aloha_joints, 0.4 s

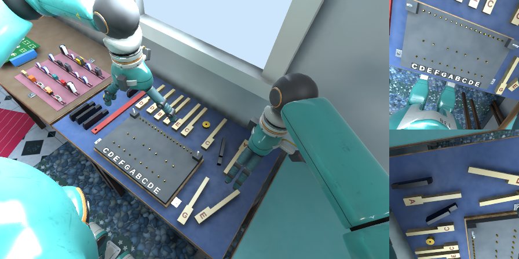R joints 122 84 -84 106 107 -89 -126, 494 -273 141, -1 1 -100, -100 9 1, 126, tips 0 -87 138, 12 86 139, -12 86 139. L joints 128 49 -67 109 -70 96 18, 407 19 200, 1 -3 -100, 28 -96 3, 126, tips 0 88 137, 12 -87 138, -12 -87 138. Torso joints 378. Base. Camera 188 -275 619, 50 29 -82, 59 -81 7
[2.233, 0.859, -1.168, 1.905, -1.221, 1.684, 0.310, 1.00, 0.000, 0.088, 0.137, 0.012, -0.087, 0.138, -0.012, -0.087, 0.138, 2.133, 1.464, -1.461, 1.856, 1.860, -1.557, -2.194, 1.00, 0.000, -0.087, 0.138, 0.012, 0.086, 0.139, -0.012, 0.086, 0.139, 0.378, 0.000, 0.000, 0.000]

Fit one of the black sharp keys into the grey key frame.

[2.068, 1.136, -1.207, 1.960, -1.339, 1.600, 0.468, 0.99, 0.000, 0.070, 0.146, 0.012, -0.068, 0.147, -0.012, -0.068, 0.147, 2.065, 1.416, -1.475, 1.800, 1.810, -1.498, -2.221, 0.97, 0.000, -0.071, 0.146, 0.012, 0.066, 0.147, -0.012, 0.066, 0.147, 0.378, 0.000, 0.000, 0.000]
